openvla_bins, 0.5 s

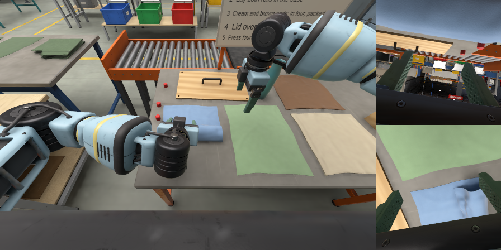R 205 -101 497, 1 61 79, -1 79 -61, 110. L -20 -9 475, 6 -34 94, -99 -11 3, 71. Base. Head 0 53. Camera 477, 0 -60 -80

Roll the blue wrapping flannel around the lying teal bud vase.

128 128 128 128 128 128 255 130 141 145 137 125 110 164 128 128 128 128 128
